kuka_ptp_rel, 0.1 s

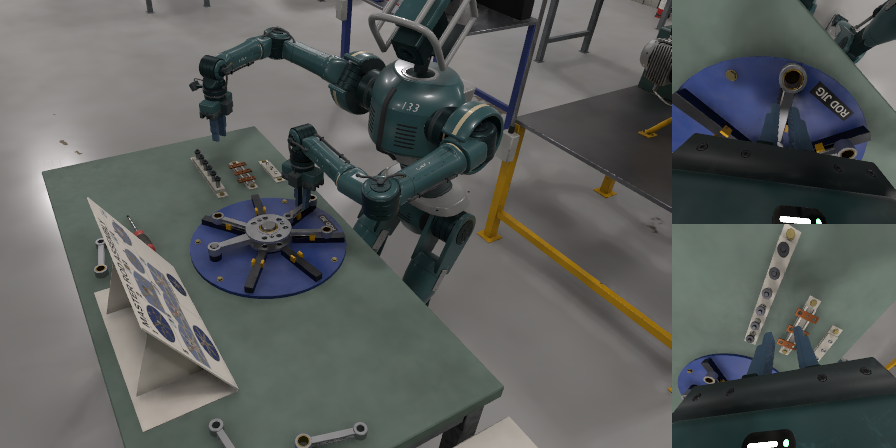R joints 125 78 -120 102 -82 92 84, 408 -430 142, 0 1 -100, -88 -47 0, 28. L joints 79 0 -86 96 79 -95 111, 348 -93 55, 0 0 -100, -27 96 0, 14. Torso joints 403. Base. Camera 1131 926 955, -53 -59 -60, -77 64 4

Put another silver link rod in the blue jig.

L: PTP_REL {A1 0.04, A2 0.06, A3 0.05, A4 -0.20, A5 0.02, A6 0.00, A7 -0.27}
L: GRIP(0.0)
